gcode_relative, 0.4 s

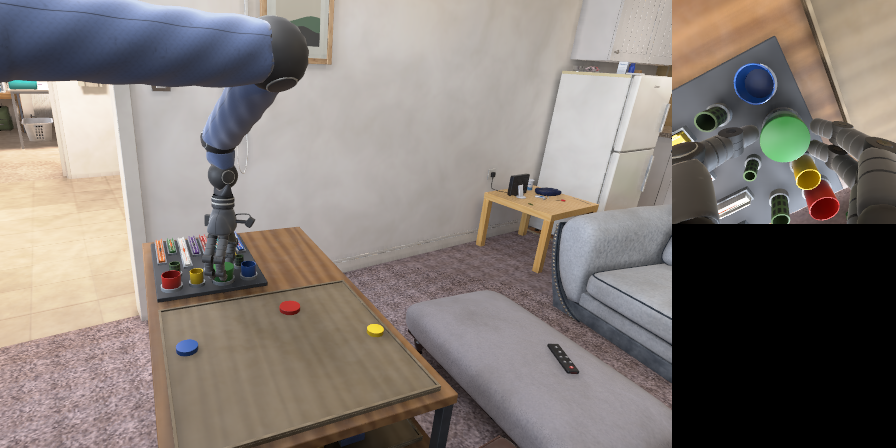R 774 -132 49, -9 -4 -100, -91 -40 10, 63, tips 0 -43 170, 15 42 172, -15 42 171. Base. Camera -41 -923 616, 82 45 -35, 49 -87 5

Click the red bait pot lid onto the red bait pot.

G91 G1 X-0.3 Y-9.6 Z24.3 A0.0 B0.0 C0.0 S62.8
M100 (thumb) 0.0 -1.3 1.1
